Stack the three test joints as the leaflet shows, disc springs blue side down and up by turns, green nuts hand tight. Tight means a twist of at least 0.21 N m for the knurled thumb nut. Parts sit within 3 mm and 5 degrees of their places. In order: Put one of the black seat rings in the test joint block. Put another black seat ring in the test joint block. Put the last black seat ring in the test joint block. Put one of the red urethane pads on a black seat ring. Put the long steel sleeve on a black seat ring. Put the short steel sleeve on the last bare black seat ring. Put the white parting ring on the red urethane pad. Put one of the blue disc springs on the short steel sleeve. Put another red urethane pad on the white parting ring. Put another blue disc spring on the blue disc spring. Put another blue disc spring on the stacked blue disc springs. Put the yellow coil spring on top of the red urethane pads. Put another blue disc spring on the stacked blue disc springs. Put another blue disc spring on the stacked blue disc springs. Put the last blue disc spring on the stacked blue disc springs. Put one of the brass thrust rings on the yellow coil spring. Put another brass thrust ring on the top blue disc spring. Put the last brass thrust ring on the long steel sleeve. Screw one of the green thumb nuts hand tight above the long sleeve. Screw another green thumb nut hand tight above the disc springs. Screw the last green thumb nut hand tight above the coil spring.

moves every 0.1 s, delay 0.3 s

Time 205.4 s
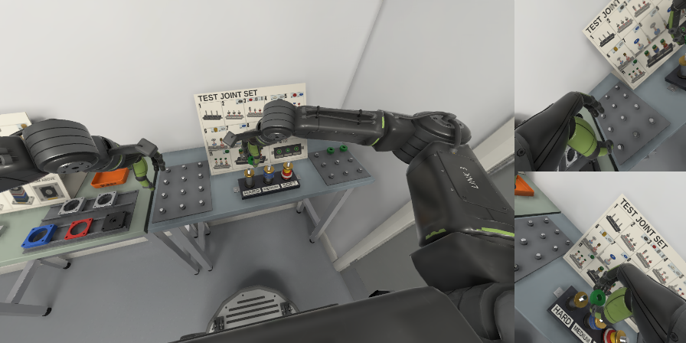C548 R494598346500600500457500590024t515526625i524564626m506566625r490542556l478542551e581553315 L429590324500600501510500400053t515487624i524419626m506419625r490460566l479461559e371541251 E490548

R501499499
hold
hold
hold
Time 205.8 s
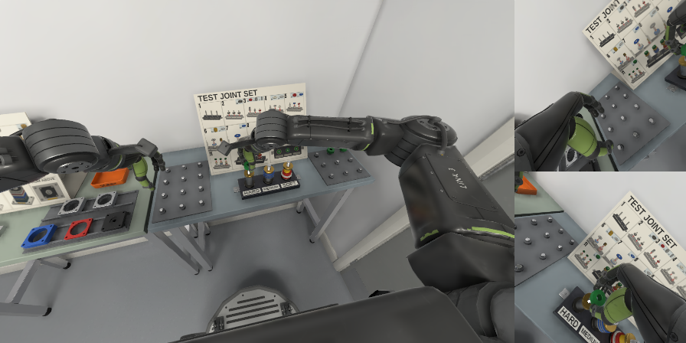C548 R492600345500600500457500590024t515526625i524564626m506566625r490542556l478542551e580554315 L429589324500600501510501400053t515487624i524419626m506419625r490460566l479461559e371541251 E490548

hold
R502499499
Rt501516496
R502499500
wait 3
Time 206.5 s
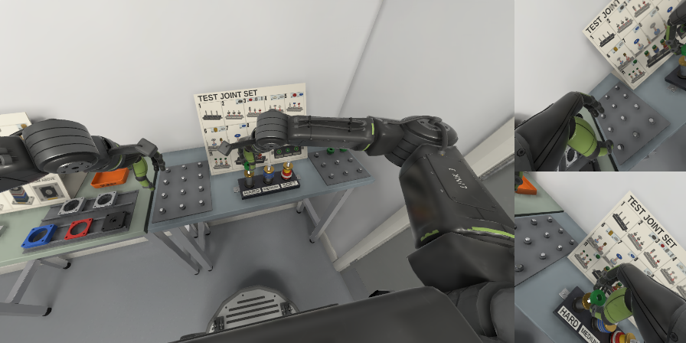C548 R493600345500600500457500590024t515526625i524564626m506566625r490542556l478542551e581554315 L429590324500600501510500400053t515487624i524419626m506419625r490460566l479461559e371541251 E490548

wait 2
R500500498
R500501498
R500503498
R500505499
R501507499
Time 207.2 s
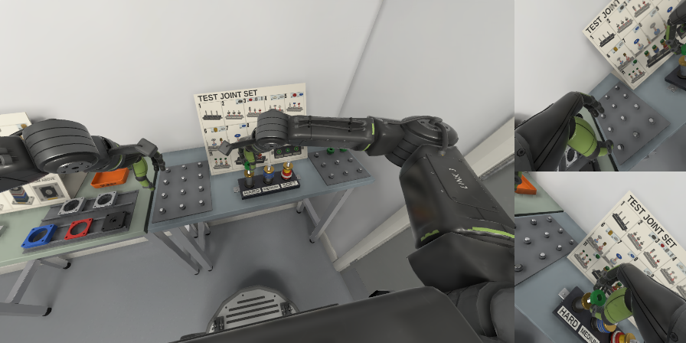C548 R493601345500600500457500590024t514526625i524564626m506566625r490542556l478542551e581555315 L429590324500600501510501400053t515487624i524419626m506419625r490460566l479461559e371541251 E490548

R501508499
R501505499
hold
hold
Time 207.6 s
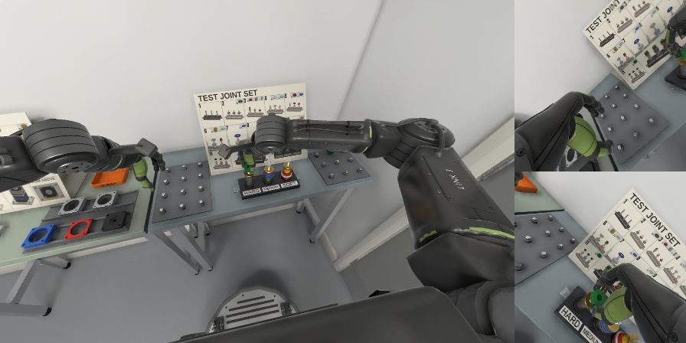C548 R493603345500600500457500590024t514526625i524564626m506566625r490542556l478542551e581557315 L429590324500600501510500400053t515487624i524419626m506419625r490460566l479461559e371541251 E490548

R501501499t501508498i499495499m500497499
R501502499t500499500i500499500m500499500
Rt500498500i500502500m500502500
Rt500496500i500504500m500504500
R498500501t500494500i500510500m500508500r500499502l500499501
R494498503t501495500r500497503l501497503
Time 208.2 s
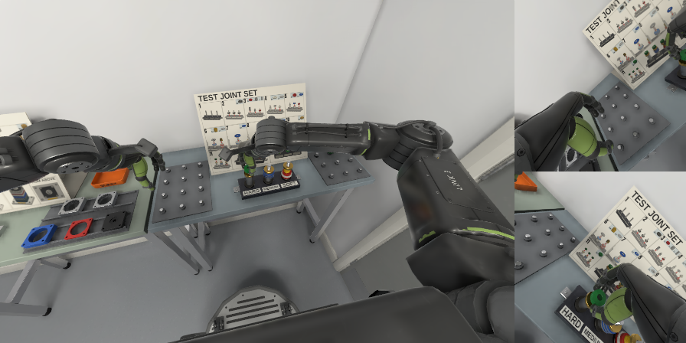C548 R492604346500600500457499590026t514525625i524565626m506567625r490542556l478542551e580557315 L429589324500600501510501400053t515487624i524419626m506419625r490460566l479461559e371541251 E490548

R488497505t501498500i499505500m500502500r500498506l501498505e486495505
R485498509r500499504
R487499513t501504500i500499500r500500503l500500502
R493499518t501507499r500500502l500500503
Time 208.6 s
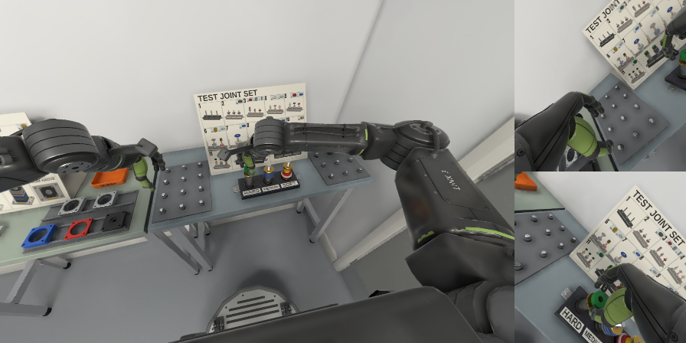C548 R490605347500600500457500590040t514519625i524574626m506574625r490540558l479540553e577556316 L428589324500600501510500400053t515487624i524419626m506419625r490460566l479461559e371541251 E490548

R502499519t499510499r500500502
R511499518t496511498r500500502l500500503
R519499512t493508499r500500502
R523500504t490504499r500500502
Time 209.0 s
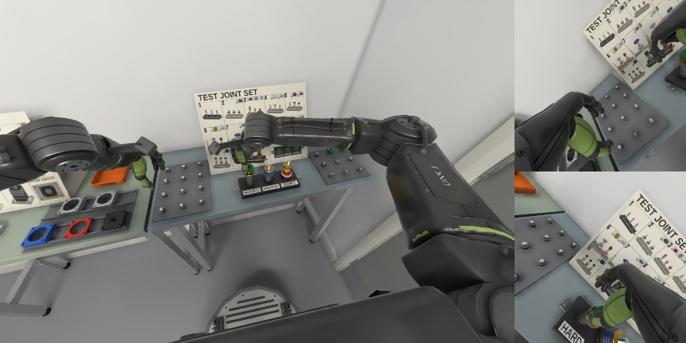C548 R486604352500600500457500590042t520516625i524573626m506573625r490540563l479539557e573556318 L429589325501600501510501400053t515487624i524419626m506419625r490460566l479461559e371541252 E490548

R521501493t491498500
R516501485t493493501
R507500481t496490501
R498500481t499491501
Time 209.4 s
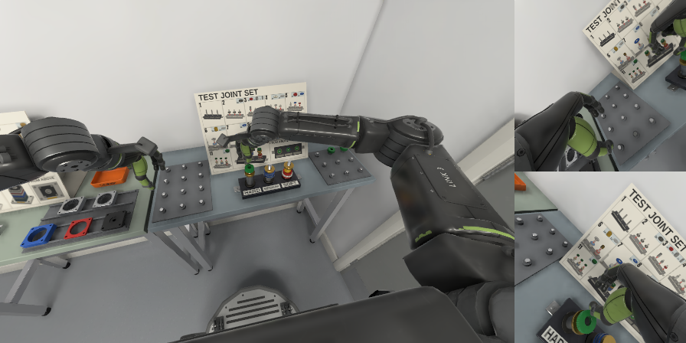C548 R492604356499600500457500590027t515531622i524573626m506573625r490540565l478539559e579556315 L429589324500600500510500400053t515487624i524419626m506419625r490460566l479461559e371540251 E490548

R490500485t502493501
R484499491t504495501
R482499499t507498501e482496506
R483499507t508502501
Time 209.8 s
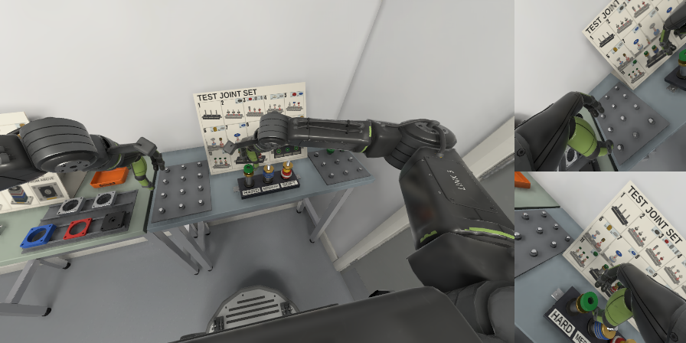C548 R493604349500600500457500590037t508521623i524573626m506573625r490540566l478539559e580557315 L428589324500600501510501400053t515487624i524419626m506419625r490460566l479461559e371540251 E490548

R490499515t508507501
R497499519t505511500
R507499518t501513499
R515500515t496512499
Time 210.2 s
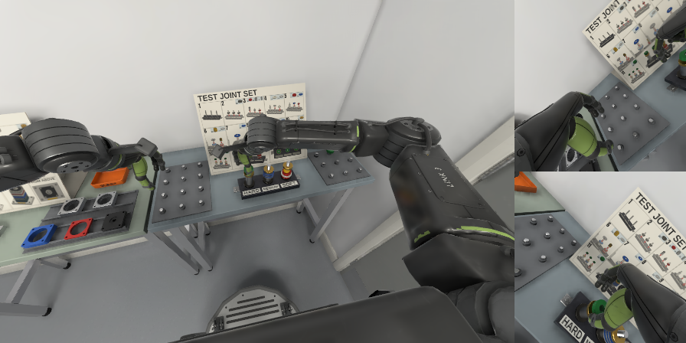C548 R486605350500600500456500590048t515510625i524573626m506573625r490540566l478539559e574556318 L428589324500600501510501400053t515487624i524419626m506419625r490460566l479461559e371541251 E490548

R522500508t493509499
R523500500t491502500
R519501490t489495501
R512501482500499499500t491490501
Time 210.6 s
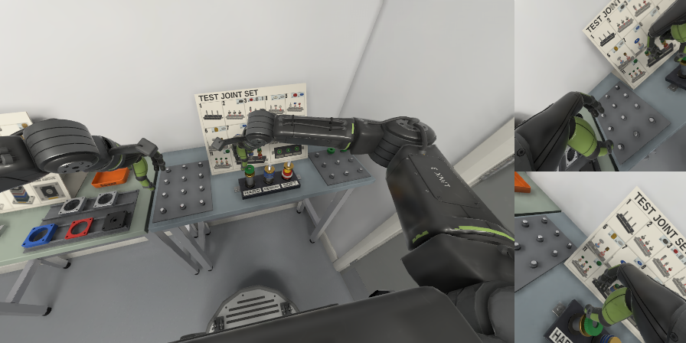C548 R489605356499600500457500590032t524526624i524573626m506573625r490540566l478539559e577556317 L429590324501600500510500400053t515487624i524419626m506419625r490460566l479461559e371541251 E490548

R502501479t495487502
R493500481t499488501
R486500488t502491501
R482500495t505494501
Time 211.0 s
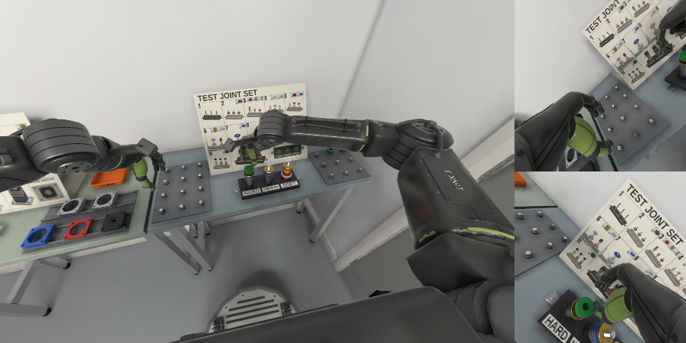C548 R494605351500600500457500590030t510528623i524573626m506573625r490540566l478539559e581557315 L428589324500600501510501400053t515487624i524419626m506419625r490460566l479461559e370541251 E490548

R483499504t508499501e482496506
R486499511t509504501e484496505
R494499517t508509500
R502499519t503513500
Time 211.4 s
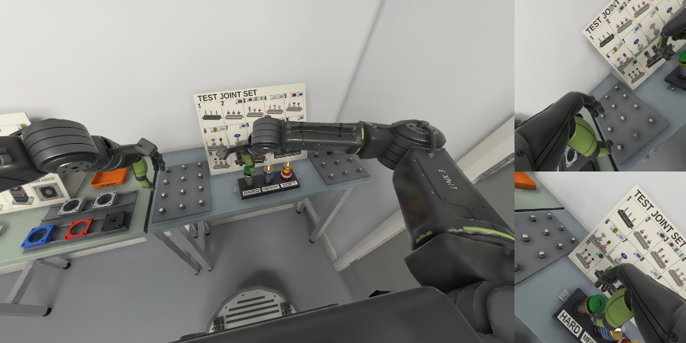C548 R489605348500600500456500590046t508512624i524573626m506573625r490540566l478539559e575557317 L428589324500600501510501400053t515487624i524419626m506419625r490460566l479461559e371541251 E490548

R512499517t499515499
R519499512t494513499
R523500504t492509499
R522501494t489501500
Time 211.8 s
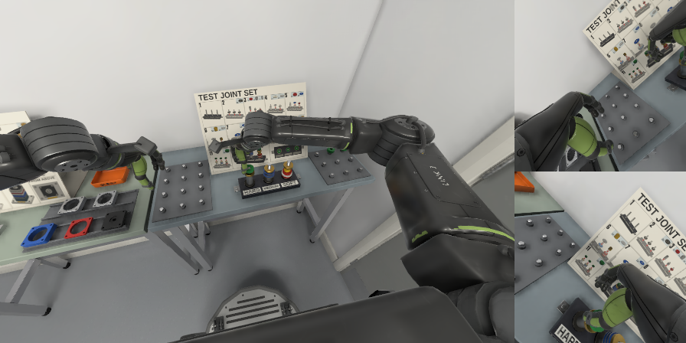C548 R486605354500600500456500590043t524515625i524573626m506573625r490540566l478539559e574556318 L429589325501600501510501400053t515487624i524419626m506419625r490460566l479461559e371540252 E490548

R516501486t489494501
R507501480t491489501
R497501480t495486502
R489500484t500487501
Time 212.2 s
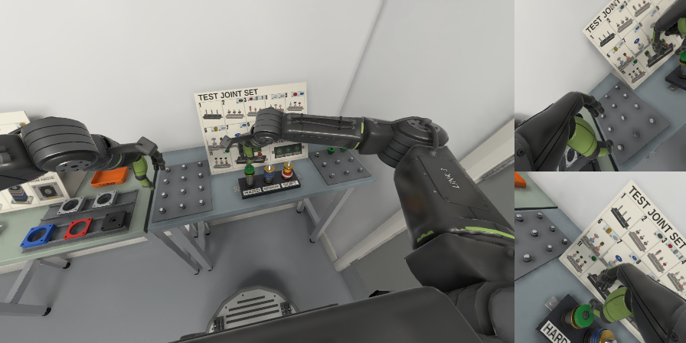C548 R494604354500600500457500590024t517534622i524573626m506573625r490540566l478539559e581556315 L429589324500600500510500400053t515487624i524419626m506419625r490460566l479461559e371540251 E490548

R483500491t504490501
R481500499t507495501
R485499508t509500501
R490499515t509506501e489498503
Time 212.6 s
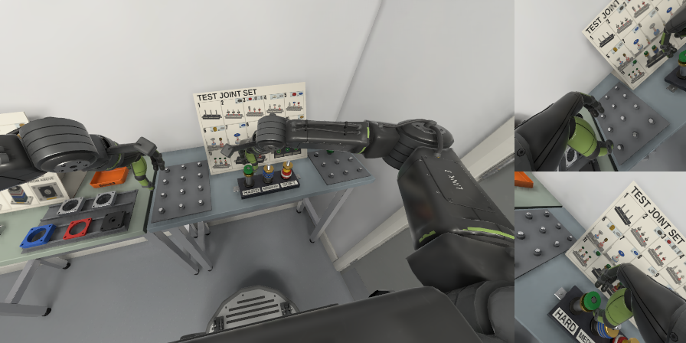C548 R491605348500600500456500590040t506518624i524573626m506573625r490540566l478539559e578557316 L428589324500600501510501400053t515487624i524419626m506419625r490460566l479461559e370540251 E490548

R498499519t506511500e496497501
R507499519t501515500e504499499
R516500515t496516499e512499497
R522499508t493511499
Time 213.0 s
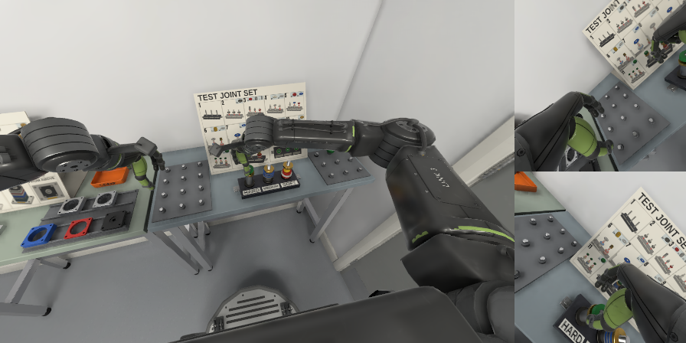C548 R486606352500600500456501590050t519508625i524573626m506573625r490540566l478539559e573557318 L429590325500600501510501400053t515487624i524419626m506419625r490460566l479461559e371541252 E490548

R524500499t491505499
R520501489t488497500
R511501482500497500500t490491501
R500501478500494500500t493487502
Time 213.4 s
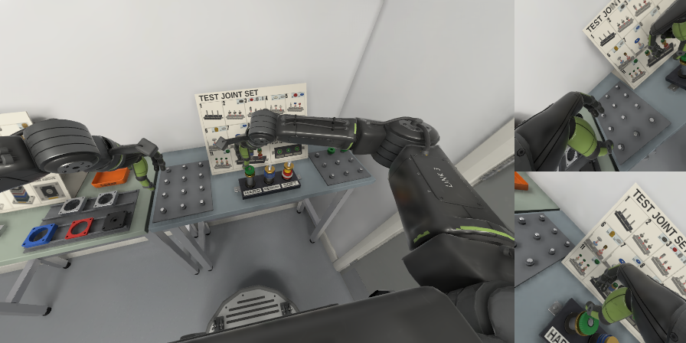C548 R491605356500600500457500590027t522531623i524573626m506573625r490540566l478539559e579556316 L429590324501600500510500400053t515487624i524419626m506419625r490460566l479461559e372541251 E490548

R490500481500492500500t498487502
R484500487500493500500t502491502
R480500495499493500500t505494501
R481500503500493500500t508499501
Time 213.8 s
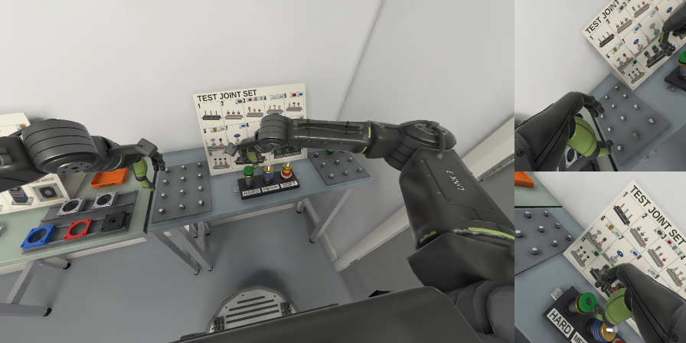C548 R493606349500600501452500588034t508524623i524573626m506573625r490540566l478539559e581557315 L428589324500600501510501400053t515487624i524419626m506419625r490460566l479461559e370541251 E490548

R486499511500493500500t509505500
R492499517500493500500t508511500
R501499519501493501500t503515500
R511499517501493501500t497517499
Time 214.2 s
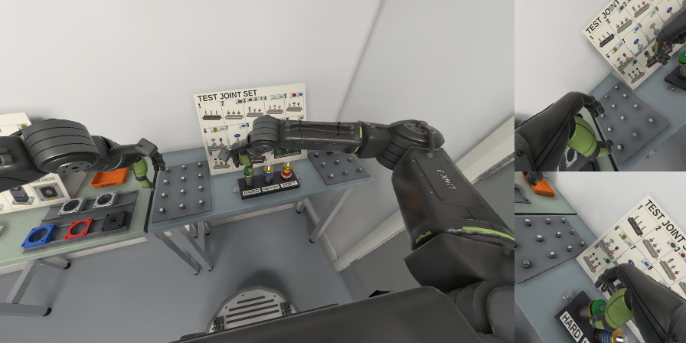C548 R486606348500600500443500582050t512508625i524573626m506573625r490540566l478539559e576558317 L428589324500600501510501400053t515487624i524419626m506419625r490460566l479461559e371541251 E490548

R519500510501493500500t493513499
R523500503501493500500t488506499e518497494
R520501492500493500500t488497500
R515501484500493500500t490489502
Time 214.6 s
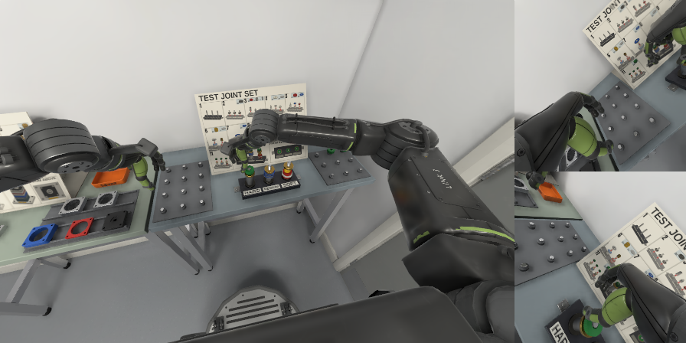C548 R486606354500600500435500576032t525526624i524573626m506573625r490540566l478539559e579558316 L429590325501600500510500400053t515487624i524419626m506419625r490460566l479461559e372541252 E490548

R506501477500492500500t495485503
R500501475500493500500t499483503
R500500482499495500500t505486502
R504498492t507492501
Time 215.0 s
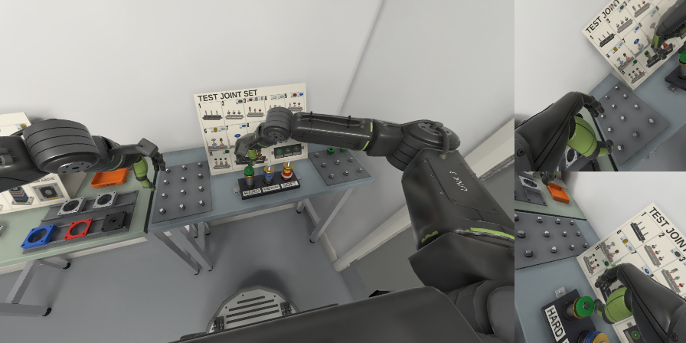C548 R492606351500600500428499569026t509532622i524573626m506573625r490540566l478539559e585557313 L429589324500600500510500400053t515487624i524419626m506419625r490460566l479461559e371541251 E490548

R505498498t505500500
Rt503504500
hold
hold
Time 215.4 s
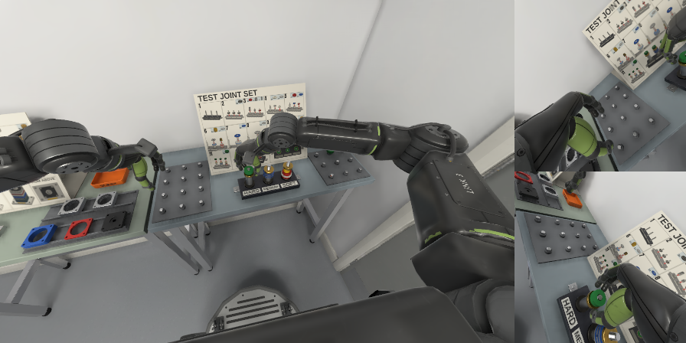C548 R493606345500600500424500564042t513516625i524573626m506573625r490540566l478539559e587557313 L429589324500600501510501400053t515487624i524419626m506419625r490460566l479461559e371541251 E490548

Rt500506500i500493499m500495500
hold
Rt500505500i499493500
Rt500505500i499500500m501495500
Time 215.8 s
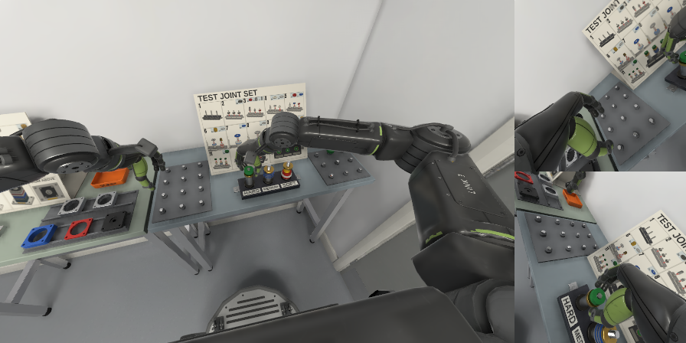C548 R493606345500600500424500564038t515520625i524573626m506573625r490540566l478539559e587557312 L429590324500600501510500400053t515487624i524419626m506419625r490460566l479461559e371541251 E490548

Rt500505500
Rt500501500i500497500m500499500
Rt501512496i499490498m499495497r500500499l501500499
Rt502523492i499485496m499489495r500500497l501500497
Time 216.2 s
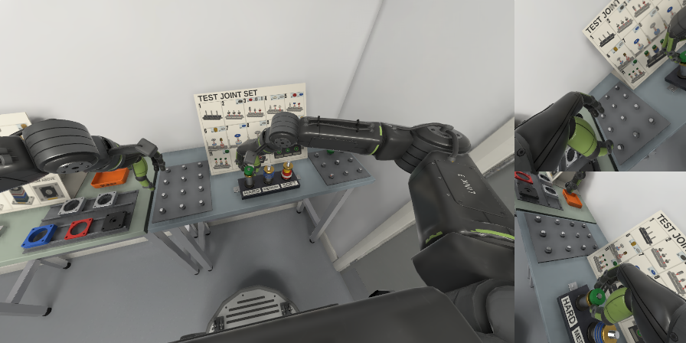C548 R493606345500600500424500565027t515526625i524569626m507568626r490540566l478539559e587557313 L429590324500600501510500400053t515487624i524419626m506419625r490460566l479461559e371541251 E490548

R501500499500502500500t503527490i498484495m499487494
R501499499500509500500t504527490i498484495m500487495r500500497
R501499499500516500500t504527490i497484495m500487495r500500497l500500498
R501499499501520500500t505527490i497483495m500486495l500500498
R501499499501521500500t506530488i497482494m499485494r500500497l500501498
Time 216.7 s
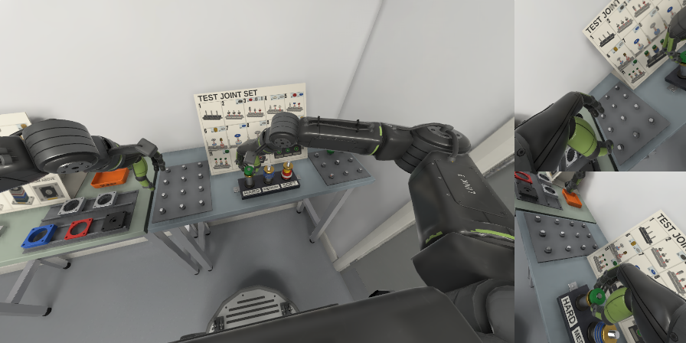C548 R493606345500600500425500567023t514528624i524567626m506567625r490540563l479539556e586557313 L429589324500600501510500400053t515487624i524419626m506419625r490460566l479461559e371541251 E490548

R501499499500522500500r500500497l501501498e486497506
R501499499500522500500l500501498
R501499500500521500500t508530488r500501498l500501498
R502498500500521500500
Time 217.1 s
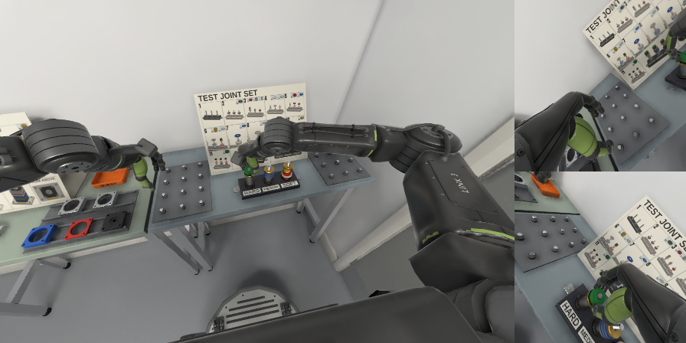C548 R493606345500600500448500585023t512529624i524566625m506567625r490540560l479540554e582557315 L429589324500600501510501400053t515487624i524419626m506419625r490460566l479461559e371541251 E490548

R502498500500521499500
R502499500500521499500t511531488m499483493r499501499l500501499
R503499500500516500500
R503498500500511500500
